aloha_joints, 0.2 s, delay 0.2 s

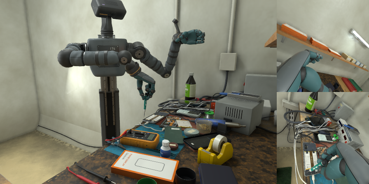R joints 82 5 -88 83 102 -57 -26, 351 160 129, -6 2 -100, -16 99 3, 2, tips 15 37 124, 25 55 126, 6 53 125, -10 42 60, -22 41 54. L joints -28 47 86 132 88 -64 70, 322 388 411, 79 -56 -24, -61 -76 -23, 96, tips 15 12 123, 21 -106 124, 4 -106 125, -13 -107 122, -28 -104 102. Torso joints 690. Camera 1174 -46 342, -96 20 -22, 20 98 -1
[-0.480, 0.827, 1.509, 2.297, 1.531, -1.109, 1.219, 1.00, 0.015, 0.012, 0.123, 0.021, -0.106, 0.124, 0.004, -0.106, 0.125, -0.013, -0.107, 0.122, -0.028, -0.104, 0.102, 1.439, 0.092, -1.530, 1.449, 1.778, -0.987, -0.455, 0.02, 0.015, 0.037, 0.124, 0.025, 0.055, 0.126, 0.006, 0.053, 0.125, -0.010, 0.042, 0.060, -0.022, 0.041, 0.054, 0.690]

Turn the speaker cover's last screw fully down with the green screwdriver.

[-0.480, 0.828, 1.509, 2.298, 1.531, -1.110, 1.220, 1.00, 0.015, 0.012, 0.123, 0.021, -0.106, 0.124, 0.004, -0.106, 0.125, -0.013, -0.107, 0.122, -0.028, -0.104, 0.102, 1.410, 0.052, -1.489, 1.357, 1.857, -1.080, -0.672, 0.00, 0.015, 0.042, 0.123, 0.023, 0.051, 0.125, 0.007, 0.052, 0.125, -0.010, 0.041, 0.060, -0.021, 0.041, 0.054, 0.690]
